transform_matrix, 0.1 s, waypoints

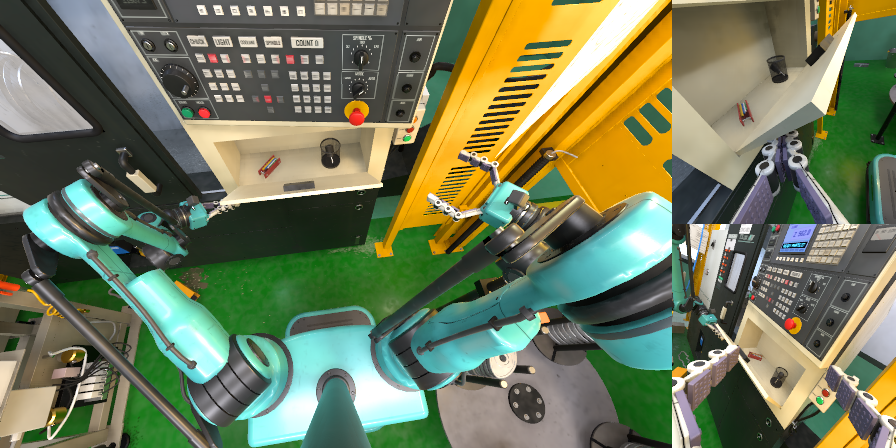R 373 -301 1224, 74 67 -7, 66 -71 22, 116. L 565 278 918, 48 -76 -44, -85 -53 0, 0. Camera 38 -7 1712, 45 -6 -89, -14 -99 0
right matrix: -0.097 0.664 0.742 0.373 0.213 -0.714 0.667 -0.301 0.972 0.223 -0.072 1.224; gripper: 0.116
left matrix: 0.234 -0.847 0.478 0.565 -0.368 -0.532 -0.762 0.278 0.900 0.003 -0.437 0.918; gripper: 0.000

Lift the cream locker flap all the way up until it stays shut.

right matrix: -0.098 0.664 0.742 0.373 0.212 -0.714 0.667 -0.301 0.972 0.223 -0.071 1.224
left matrix: 0.190 -0.770 0.609 0.611 -0.234 -0.638 -0.734 0.277 0.953 -0.003 -0.302 0.960
